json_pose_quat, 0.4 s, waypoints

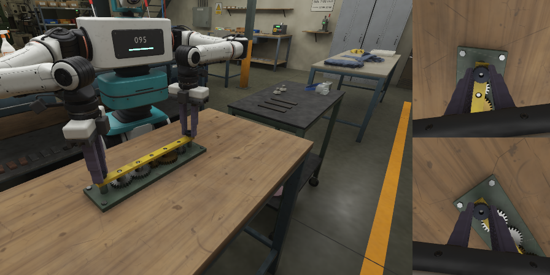R 468 -310 75, 0 0 -100, -82 57 0, 27. L 419 17 74, 0 0 -100, 92 39 0, 27. Base. Camera 1001 -416 443, -66 58 -48, 66 76 2
{"right": {"position": [0.468, -0.310, 0.075], "rotation": [0.001, 0.461, -0.887, -0.001], "gripper": 0.027}, "left": {"position": [0.419, 0.017, 0.074], "rotation": [0.001, -0.553, -0.833, 0.000], "gripper": 0.027}, "base": [0.000, 0.000, 0.000]}

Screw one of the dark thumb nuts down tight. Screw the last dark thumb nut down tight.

{"right": {"position": [0.467, -0.310, 0.077], "rotation": [0.000, 0.462, -0.887, 0.000], "gripper": 0.039}, "left": {"position": [0.419, 0.017, 0.076], "rotation": [0.000, -0.552, -0.834, 0.000], "gripper": 0.039}}
